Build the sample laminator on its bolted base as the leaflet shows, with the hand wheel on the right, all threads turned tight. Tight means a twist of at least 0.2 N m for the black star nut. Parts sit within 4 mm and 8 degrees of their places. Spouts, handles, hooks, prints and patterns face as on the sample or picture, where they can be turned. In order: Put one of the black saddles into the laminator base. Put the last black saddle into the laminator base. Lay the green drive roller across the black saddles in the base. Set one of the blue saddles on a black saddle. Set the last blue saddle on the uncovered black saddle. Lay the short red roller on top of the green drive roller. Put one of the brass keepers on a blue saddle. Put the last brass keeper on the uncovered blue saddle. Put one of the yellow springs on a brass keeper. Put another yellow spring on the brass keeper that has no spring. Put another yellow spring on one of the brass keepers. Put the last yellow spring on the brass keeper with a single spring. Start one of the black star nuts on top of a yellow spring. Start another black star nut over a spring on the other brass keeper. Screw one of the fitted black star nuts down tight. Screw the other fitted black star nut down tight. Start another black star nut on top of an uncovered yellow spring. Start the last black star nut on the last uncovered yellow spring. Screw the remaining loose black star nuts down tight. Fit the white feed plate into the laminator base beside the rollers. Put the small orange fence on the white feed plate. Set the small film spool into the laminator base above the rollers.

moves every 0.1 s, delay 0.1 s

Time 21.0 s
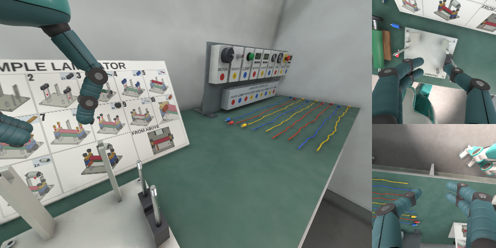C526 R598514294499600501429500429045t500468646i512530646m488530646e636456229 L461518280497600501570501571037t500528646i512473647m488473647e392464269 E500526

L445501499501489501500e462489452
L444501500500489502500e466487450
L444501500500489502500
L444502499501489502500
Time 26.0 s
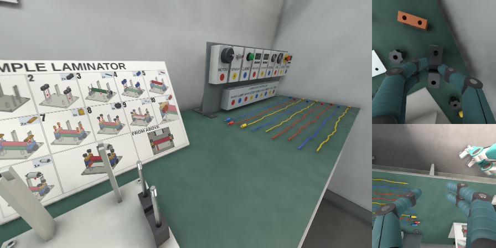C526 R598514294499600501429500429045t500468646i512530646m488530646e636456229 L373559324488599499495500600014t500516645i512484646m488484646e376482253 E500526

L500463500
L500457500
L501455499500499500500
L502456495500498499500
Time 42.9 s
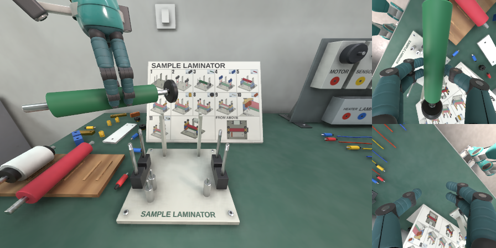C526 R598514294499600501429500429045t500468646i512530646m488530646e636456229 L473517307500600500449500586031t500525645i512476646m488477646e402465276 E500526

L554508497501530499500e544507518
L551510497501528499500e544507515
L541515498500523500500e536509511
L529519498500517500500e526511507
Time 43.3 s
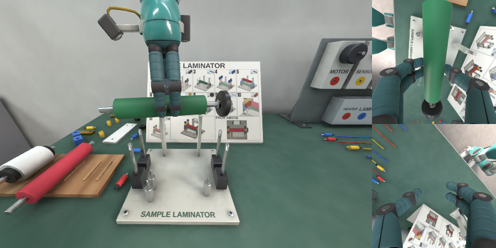C526 R598514294499600501429500429045t500468646i512530646m488530646e636456229 L496522306501600500490500599031t500525645i512476646m488476646e421468284 E500526

L515525499501509499500e513514503
L505530499501503499500
L501532499
L500532500
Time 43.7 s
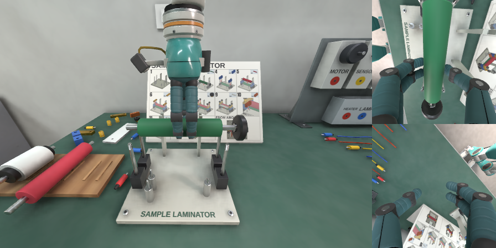C526 R598514294499600501429500429045t500468646i512530646m488530646e636456229 L502534306501600501502499600031t500525645i512476646m488477646e429475286 E500526

L500530500
L499527499
L500519499
L500511500
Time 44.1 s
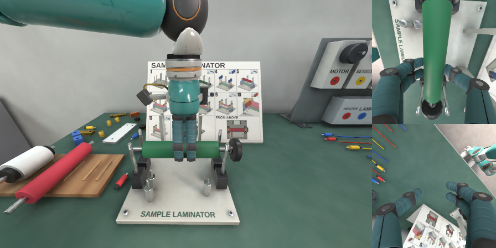C526 R598514294499600501429500429045t500468646i512530646m488530646e636456229 L501547306501600501501499600031t500525645i512476646m488476646e429482285 E500526

L500503500
hold
hold
hold
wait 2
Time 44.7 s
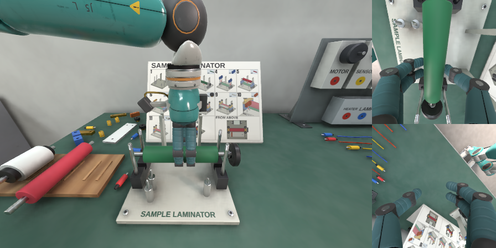C526 R598514294499600501429500429045t500468646i512530646m488530646e636456229 L501550306501600501501499600031t500525645i512476646m488476646e429484285 E500526

hold
L500497500
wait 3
L500501500
L499504500500501500500
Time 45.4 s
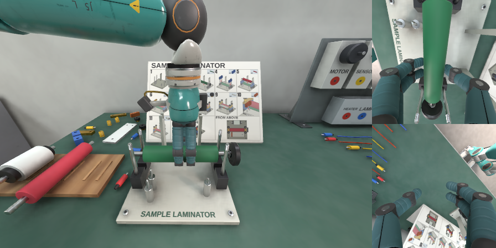C526 R598514294499600501429500429045t500468646i512530646m488530646e636456229 L501549306501600501501499600031t500525645i512476646m488476646e429484285 E500526

L499508501
L499511501
L499512500
L500512500
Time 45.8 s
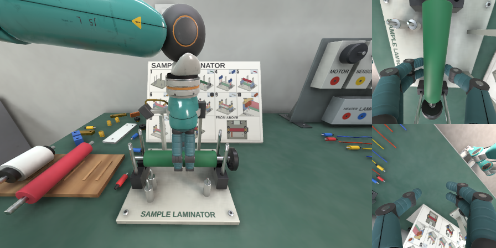C526 R598514294499600501429500429045t500468646i512530646m488530646e636456229 L501554306501600501502499600031t500525645i512476646m488476646e429486285 E500526

L500511500
L500509499
L500506500
L500504500t500476491i500521493m500521493
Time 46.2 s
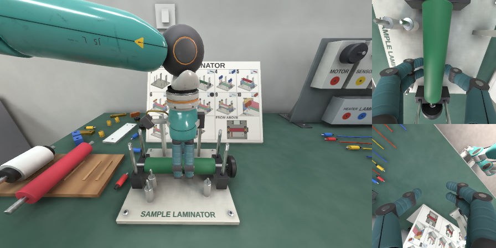C526 R598514294499600501429500429045t500468646i512530646m488530646e636456229 L501559306501600501502499600031t500525645i512476646m488476646e429489284 E500526

L500502500t500492497i500507498m500507498
L500501500t500501500i500499500m500499500
Lt500502500i500498500m500498500
Lt500503500i500497500m500497500
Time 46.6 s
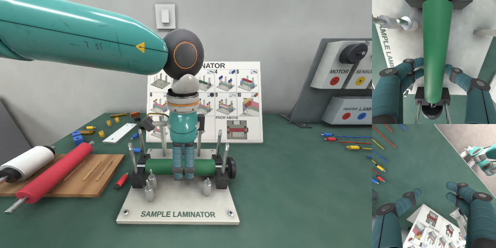C526 R598514294499600501429500429045t500468646i512530646m488530646e636456229 L501560306501600501502499600034t500527645i512475646m488475646e430490284 E500526

Lt500503500i500496500m500496500
Lt500506500i500493500m500493500
hold
L500497500t500503501i500496500m500496500
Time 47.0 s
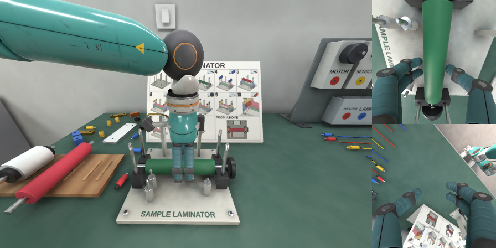C526 R598514294499600501429500429045t500468646i512530646m488530646e636456229 L501560306501600501502499600044t500531645i512470646m488470647e430490284 E500526

L500492500
L500483500
L500473500
L501463500
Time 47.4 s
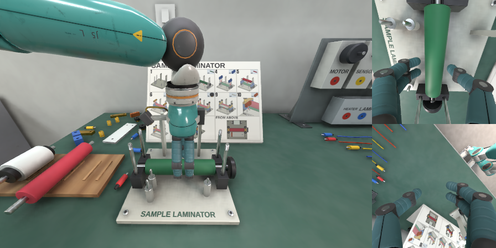C526 R598514294499600501429500429045t500468646i512530646m488530646e636456229 L501555306501600501502499600048t500533646i512468646m488468647e429488285 E500526

L500457501
L500454501
L500454500
L497457502499499501500
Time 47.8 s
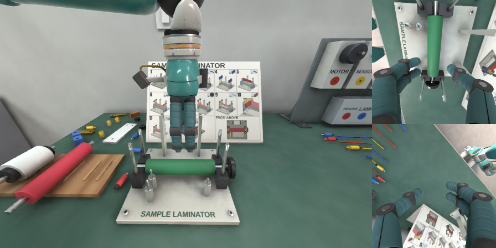C526 R598514294499600501429500429045t500468646i512530646m488530646e636456229 L501536306501600501502499600048t500533646i512468646m488468647e428478286 E500526

L493462503499498501500t500501500
L484474506500496500500t500509500i500491500m500491500
L473488511500494500500t500518500i500483500m500483500
L463501514500491500500t500521500i500479500m500479500
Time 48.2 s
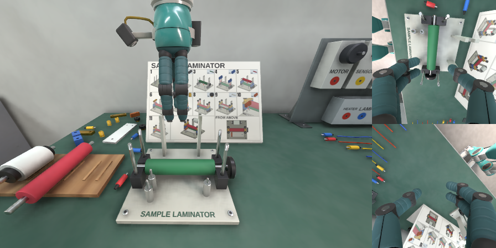C526 R598514294499600501429500429045t500468646i512530646m488530646e636456229 L496522308501600501498499600056t500537646i512464647m488464647e425470285 E500526

L456510517500489500500
L453515518500489500500
L451516519500489501500
L451516519500488501500
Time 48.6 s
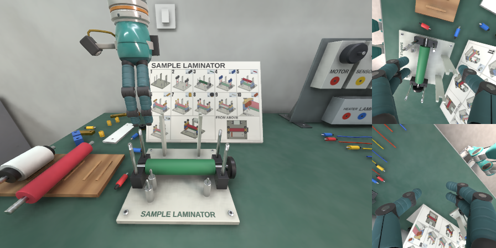C526 R598514294499600501429500429045t500468646i512530646m488530646e636456229 L477527316501600501482500598092t500555646i512446647m488446647e412471281 E500526

L451517519500488500500
L451517518500488500500
L452516518500488501500
L452516518500489501500
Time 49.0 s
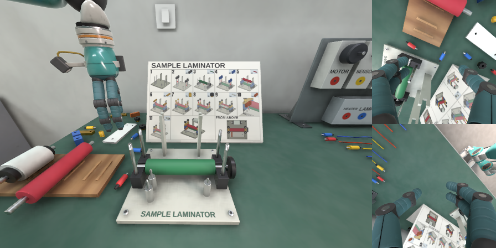C526 R598514294499600501429500429045t500468646i512530646m488530646e636456229 L456534324501600500465500594092t500555646i512446646m488446647e400474275 E500526

L451516518500489500500
L451516519500488500500
L451516519500488501500
L451516518500488501500
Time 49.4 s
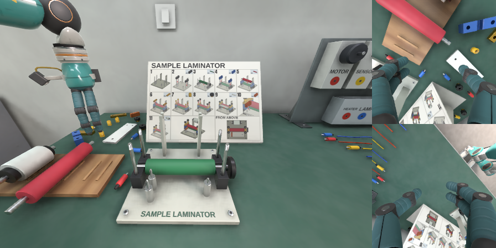C526 R598514294499600501429500429045t500468646i512530646m488530646e636456229 L435541332501600500449501586093t500555646i512446646m488446647e393477270 E500526

L452516518501489501500
L455515517501489501500
L460513515500490500500
L470510511500493500500
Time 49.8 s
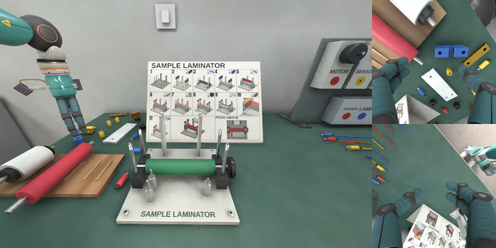C526 R598514294499600501429500429045t500468646i512530646m488530646e636456229 L414547340500600500435500576093t500555646i512446646m488446647e392480269 E500526

L482506507500496501500
L491503503501498501500
L497501501
hold
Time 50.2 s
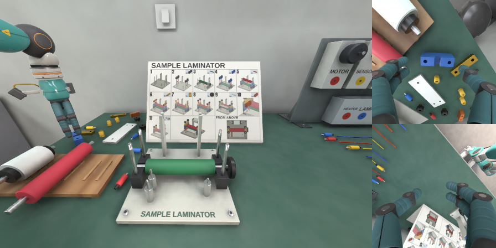C526 R598514294499600501429500429045t500468646i512530646m488530646e636456229 L407550343500600500431500572093t500555646i512446646m488446647e393482270 E500526

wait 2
L500501501
L499506502
L499514504500500499500
L499522504
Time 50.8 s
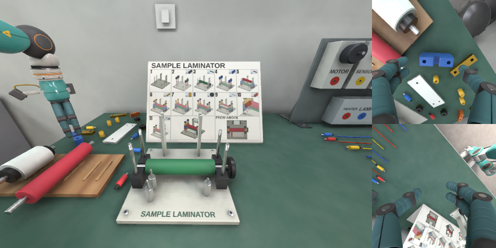C526 R598514294499600501429500429045t500468646i512530646m488530646e636456229 L407551343500600501431500572093t500555646i512446646m488446647e393482270 E500526

L499525504t500494500i500505500m500504500
L499520502t500493500m500505500
L499511500i500505500m500505500
L500505500t500498500i500505500m500505500
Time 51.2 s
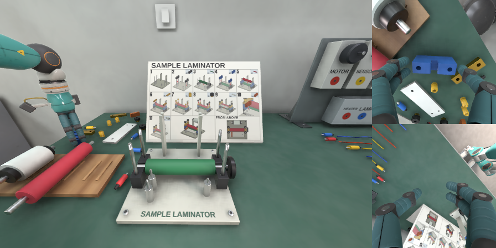C526 R598514294499600501429500429045t500468646i512530646m488530646e636456229 L407560345501600500431500572086t500551646i512449646m488448647e397488272 E500526

L500503500i500505500m500505500
L500502500i500505500m500505500
Lt500498500i500505500m500505500
L500501500t500497500i500501500m500505500
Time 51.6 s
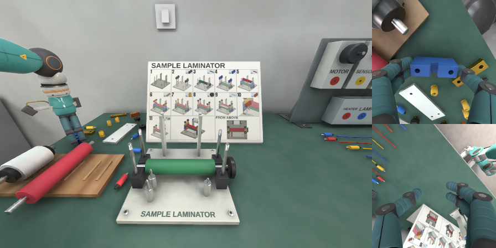C526 R598514294499600501429500429045t500468646i512530646m488530646e636456229 L407562345501600501431500572079t500550646i512454646m488453646e397488272 E500526

Li500503500m500503500
Lt500487500i500510500m500509500
Lt500477498i500518499m500517499
Lt500474496i500520498m500519498
Lt500472495i500521497m500521497
L500499500
L500495500t500473496
L500488500
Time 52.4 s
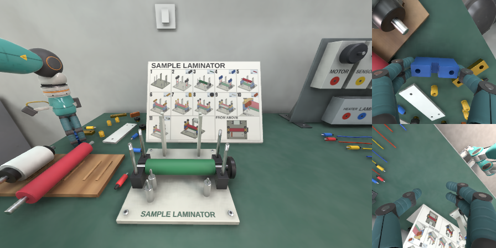C526 R598514294499600501429500429045t500468646i512530646m488530646e636456229 L407562345501600500431500572074t500547645i512456646m488456647e397488272 E500526

L504477497500501500500
L510470493500502500500
L520470486500504500500
L529473479500506500500e485481490
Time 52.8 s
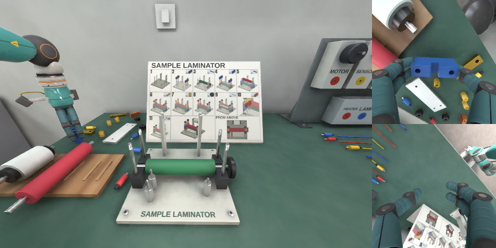C526 R598514294499600501429500429045t500468646i512530646m488530646e636456229 L409553343501600501432500573074t500547645i512456646m488456647e394484270 E500526

L536477473499508500500e487482490
L540478470499509500500
L543480469499509499500
L543480469500509499500
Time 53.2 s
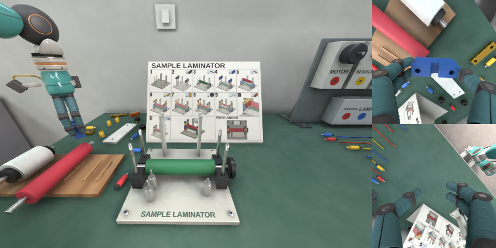C526 R598514294499600501429500429045t500468646i512530646m488530646e636456229 L423543332500600500440500580074t500547645i512456646m488456647e388477266 E500526

L543480469500509500500
L543480468499509500500
L543480468499510499500
L543481469499510499500
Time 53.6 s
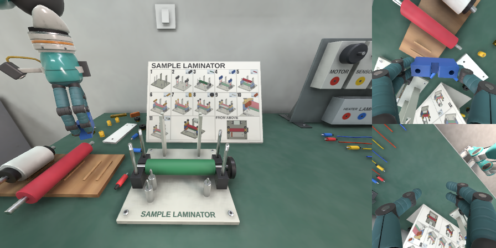C526 R598514294499600501429500429045t500468646i512530646m488530646e636456229 L442534318500600501452499588074t500547645i512456646m488456647e388472266 E500526

L543481470500509500500
L544482472499509500500
L547487480499509500500
L549492488500509500500
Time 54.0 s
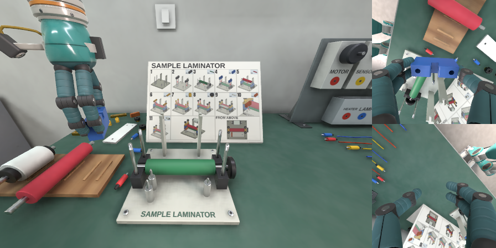C526 R598514294499600501429500429045t500468646i512530646m488530646e636456229 L460526304500600500465500594074t500547645i512456646m488456647e394470270 E500526

L552497496500509500500e541499524
L555501502499509500500e547500524
L556503505499510500500
L556503506500510499500
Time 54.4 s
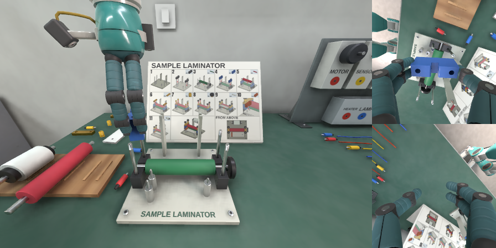C526 R598514294499600501429500429045t500468646i512530646m488530646e636456229 L482525302499600500478500598074t500547645i512456646m488456647e411469281 E500526

L556502506501509499500
L555503505501509500500
L551502504501508500500
L545502504500507500500
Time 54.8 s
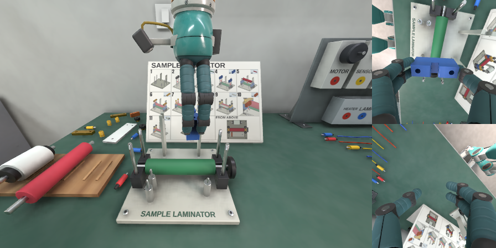C526 R598514294499600501429500429045t500468646i512530646m488530646e636456229 L507526304499600500492500600074t500547645i512456646m488456647e435471287 E500526

L532502504500506500500
L519501502
L508500501501501499500
hold
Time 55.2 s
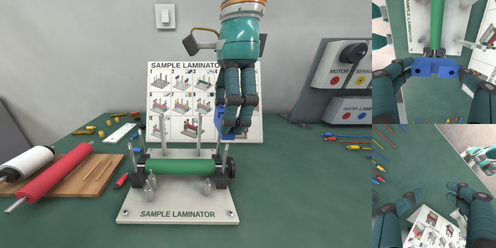C526 R598514294499600501429500429045t500468646i512530646m488530646e636456229 L522527305498600500501500600074t500547645i512456646m488456647e450471287 E500526

L500500500
hold
hold
L500503500
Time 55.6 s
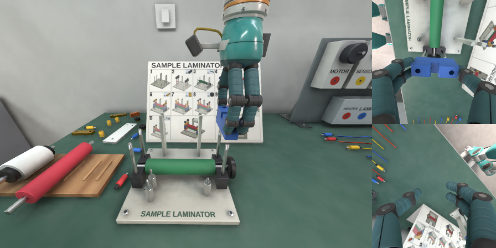C526 R598514294499600501429500429045t500468646i512530646m488530646e636456229 L522527306499600500501500600074t500547645i512456646m488456647e450471287 E500526

L499506500500500499500
L499510500
L499512500
L500512499
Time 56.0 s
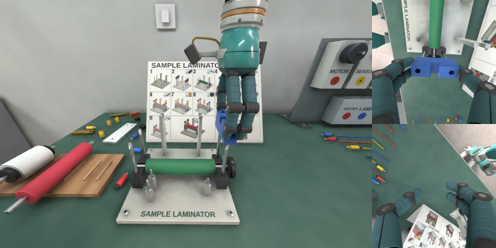C526 R598514294499600501429500429045t500468646i512530646m488530646e636456229 L522530306500600500501500600074t500547645i512456646m488456647e450472287 E500526

L500512499
L500510500
L500506500
L500502500
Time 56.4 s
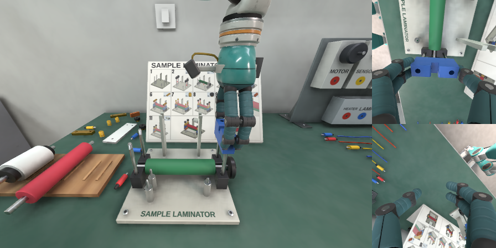C526 R598514294499600501429500429045t500468646i512530646m488530646e636456229 L522535306500600500501500600074t500547645i512456646m488456647e449475287 E500526

hold
hold
L500506500
L500514500
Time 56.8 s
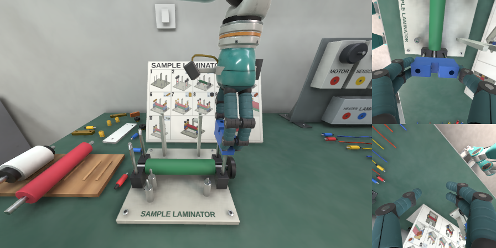C526 R598514294499600501429500429045t500468646i512530646m488530646e636456229 L522535306500600500501500600074t500547645i512456646m488456647e449476287 E500526

L500523500
L500528500
L500527499
L501522500
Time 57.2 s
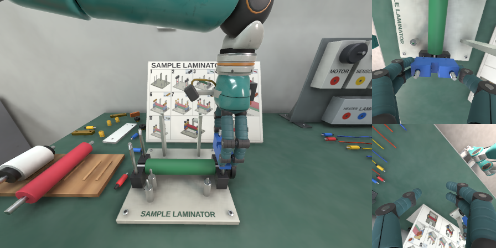C526 R598514294499600501429500429045t500468646i512530646m488530646e636456229 L522546306500600500501500600074t500547645i512456646m488456647e450481286 E500526

L500513500
L500506499t500480498i500515499m500516499
L500502500t500493500i500503500m500506500
L500502500t500501500i500497500m500499500
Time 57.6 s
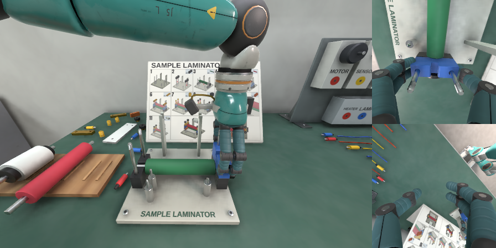C526 R598514294499600501429500429045t500468646i512530646m488530646e636456229 L522551306500600500501500600073t500547645i512458646m488456647e450484286 E500526

Lt500502500i500496500m500498500
Lt500503500i500494500m500497500
Lt500504500i500494500m500496500
Lt500505500i500493500m500494500
Lt500503500m500496500
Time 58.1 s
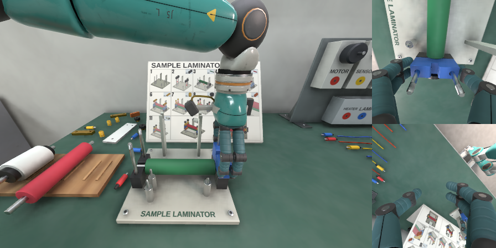C526 R598514294499600501429500429045t500468646i512530646m488530646e636456229 L522551306500600500501500600080t500551645i512453646m488453647e450484286 E500526

Lt500501500
Rt500501500i500499500m500499500
R500501497500498500500t500504500i500497500m500497500 L500497500
R500501491500494500500t500515496i500489498m500489498 L500492500
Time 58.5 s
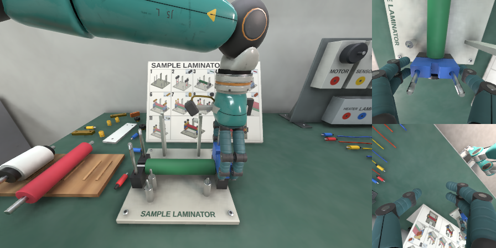C526 R598514293499600501429500429044t500469646i512530646m488530646e636456229 L522551306500600500501500600087t500553645i512449646m488449647e450484286 E500526

R500502485500489500500t500505499i500496500m500496500 L500482500
R500502480500485499500t500516495i500488497m500488497 L500471500
R500502480500486499500t500495502i500503501m500503501 L499463500
R500502484499489500500 L497458500t500497500i500501500m500501500
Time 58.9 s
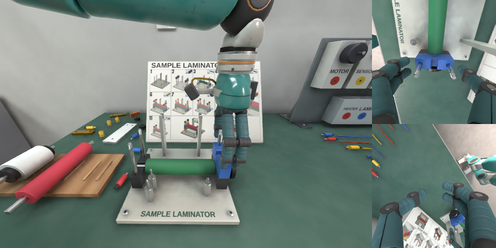C526 R597515287500600501443501418022t500481643i512521645m488521645e637454224 L522542306500600501501499600087t500553645i512448646m488449647e450480287 E500526

R500502490499493500500 L488462499499498500500t500489500i500510500m500509500
R500501496500497500500 L477470498499495500500t500487500i500512500m500512500
L464480497500493500500i500512500m500512500
L453487496500491500500i500512500m500512500
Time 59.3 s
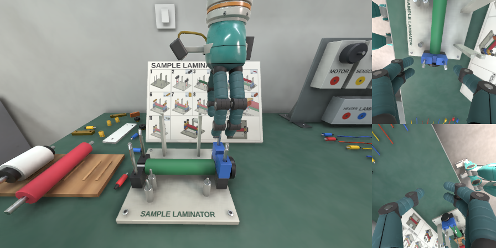C526 R598515283500600500450500413035t500473645i512526646m488526646e638452220 L515527305500600500496500600069t500543646i512457646m488457647e444472287 E500526

L447492495499490500500t500497500i500511500m500511500
L445494494499489500500t500494500i500505500m500505500
L444495494499489500500t500496500i500505500m500504500
L444494495500489501500t500495500m500502500
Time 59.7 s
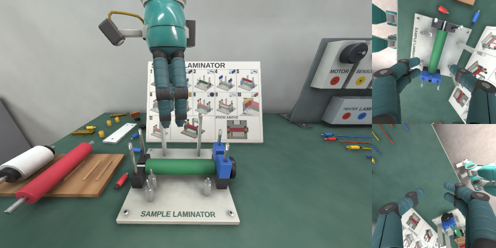C526 R598515283500600500450500413036t500473645i512526646m488526646e638452220 L492523302501600500481500598053t500537646i512467646m488467647e422469284 E500526

L445494495500489501500t500495500i500502500
L445494495499489500500t500493499i500504499m500505499
L444495495499489500500t500497500i500501500m500501500
L444495495500489501500t500493499i500506499m500506499
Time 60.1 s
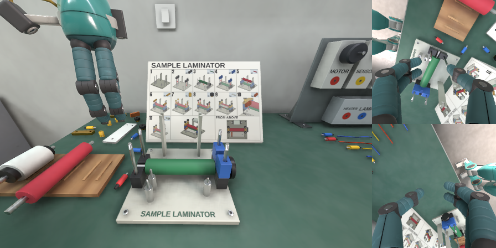C526 R597515283500600500450500413036t500473645i512526646m488526646e638452220 L468521300501600500464500593044t500531645i512470646m488470646e400467275 E500526

L444494495500490501500t500501500i500499500m500499500
L445494495500490501500
L445494494499489500500i500497501
L444494495499489500500
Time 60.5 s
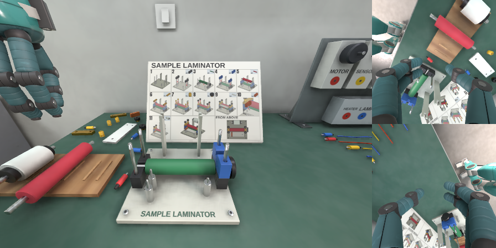C526 R597515283500600500450500413036t500473645i512526646m488526646e638452220 L443518298500600501450500587043t500531645i512471646m488471646e382464259 E500526

L444494495500489501500
L444495495500489501500
L448495495500490501500
L454495495500491500500
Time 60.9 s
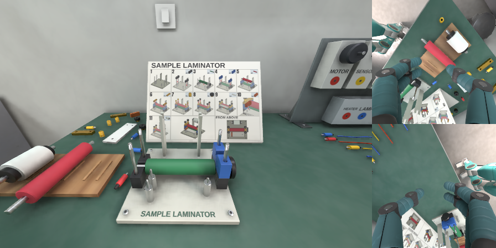C526 R597515283500600500450500413036t500473645i512526646m488526646e638452220 L419516296500600500436500577044t500531645i512469647m488470646e371460241 E500526

L465496497500493500500
L477497498500496501500
L488499499500498501500
hold
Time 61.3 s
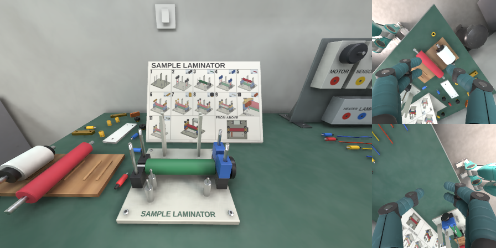C526 R597515283500600500450500413036t500473645i512526646m488526646e638452220 L406514295500600500430500571044t500531645i512470647m488470646e367456231 E500526

hold
hold
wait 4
B501500501
B503499508
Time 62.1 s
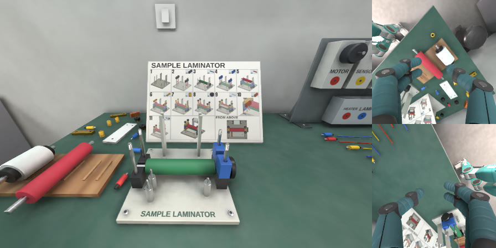C526 R597515283500600500450500413036t500473645i512526646m488526646e638452220 L405514295500600500429500571044t500531645i512469647m488470646e367456230 E500526

B507496520
B511493534
B516491547
B520490557
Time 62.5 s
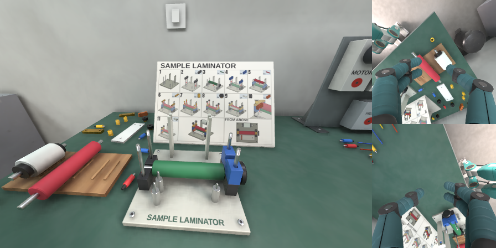C526 R597515283500600500450500413036t500473645i512526646m488526646e638452217 L405514295500600501429500571044t500531645i512469647m488470646e367456232 E500526

B522489565
B524488571
B525487574
B525487574
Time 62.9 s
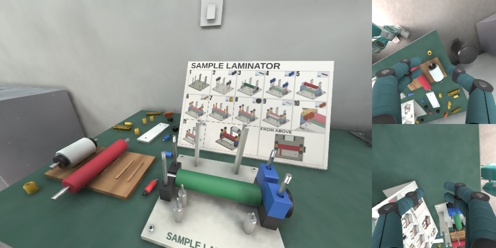C526 R597515283500600500450500413036t500473645i512526646m488526646e637452215 L405514295500600501429500571044t500531645i512469647m488470646e367456233 E500526

B525488571
B523488567
B520489559
B516491549
